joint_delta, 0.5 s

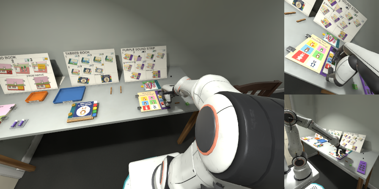R joints 25 -8 134 32 27 -59, 509 -120 44, 1 5 -100, 100 -7 0, 12, tips 24 44 155, 24 92 157, 9 63 96, -14 58 86, -31 58 76. Torso joints 370. Base. Camera 21 141 639, 70 -13 -70, -19 -98 0

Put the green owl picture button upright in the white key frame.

R509475492307477791499t500500500i500498500m499499509r500500506l501499506 B500500500
